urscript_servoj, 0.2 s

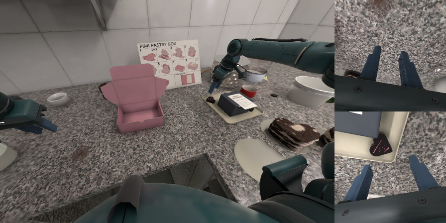R joints 116 55 -123 72 111 -73 -18, 560 -408 99, 18 10 -98, -49 87 0, 62. L joints 106 72 -91 124 86 -87 53, 424 290 139, 34 0 -94, 0 100 0, 31. Torso joints 359. Base. Head -15 42. Camera 110 -22 413, 72 -19 -67, -26 -97 0
servoj([2.0193, 0.9589, -2.1390, 1.2595, 1.9315, -1.2764, -0.3086]) # right
rq_move(112) # right
servoj([1.8433, 1.2483, -1.5837, 2.1727, 1.5014, -1.5148, 0.9243]) # left
rq_move(184) # left
set_torso([0.359])
set_base([0.000, 0.000, 0.0000])
set_head([-0.2638, 0.7338])

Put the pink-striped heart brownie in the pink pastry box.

servoj([1.9171, 0.9397, -2.1056, 1.1683, 1.9557, -1.2474, -0.5123]) # right
servoj([1.8438, 1.2502, -1.5834, 2.1740, 1.5019, -1.5151, 0.9238]) # left
set_base([0.000, 0.000, -0.0003])
set_head([-0.2658, 0.7334])
